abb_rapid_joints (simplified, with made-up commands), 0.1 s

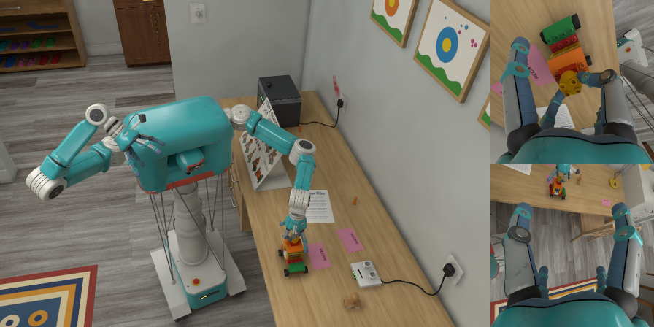R joints 87 73 -11 127 -68 93 -37, 313 -182 533, 51 55 -66, 62 -77 -16, 126, tips 0 -73 123, 72 0 123, 0 72 123, -72 0 123. L joints 69 47 -53 76 -103 95 -43, 557 268 150, 2 -2 -100, 14 -99 2, 24, tips 0 18 121, 76 0 122, 0 -20 121, -80 0 120. Torso joints 410. Base. Camera 1361 -333 1412, -67 32 -67, 43 90 1
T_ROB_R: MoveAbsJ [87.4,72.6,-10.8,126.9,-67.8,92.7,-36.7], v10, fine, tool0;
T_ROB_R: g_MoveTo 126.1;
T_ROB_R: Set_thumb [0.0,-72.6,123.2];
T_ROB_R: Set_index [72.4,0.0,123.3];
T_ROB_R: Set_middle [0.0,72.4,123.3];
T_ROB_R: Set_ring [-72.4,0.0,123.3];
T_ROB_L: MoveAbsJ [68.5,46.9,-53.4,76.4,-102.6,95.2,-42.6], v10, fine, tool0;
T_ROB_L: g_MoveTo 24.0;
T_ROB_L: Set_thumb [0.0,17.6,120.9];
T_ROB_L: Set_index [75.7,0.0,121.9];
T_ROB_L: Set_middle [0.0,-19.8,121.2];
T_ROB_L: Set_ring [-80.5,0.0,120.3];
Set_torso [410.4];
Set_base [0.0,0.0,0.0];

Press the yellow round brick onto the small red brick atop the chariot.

T_ROB_R: MoveAbsJ [87.6,72.5,-10.9,126.7,-67.9,92.8,-36.7], v10, fine, tool0;
T_ROB_R: Set_ring [-72.3,0.0,123.3];
T_ROB_L: MoveAbsJ [68.4,46.8,-53.6,76.2,-102.3,95.3,-42.8], v40, fine, tool0;
T_ROB_L: g_MoveTo 11.5;
T_ROB_L: Set_thumb [0.0,18.6,120.8];
T_ROB_L: Set_index [75.6,0.0,122.0];
T_ROB_L: Set_middle [0.0,-19.8,122.2];
T_ROB_L: Set_ring [-81.5,0.0,120.3];
Set_base [-0.1,0.0,0.0];
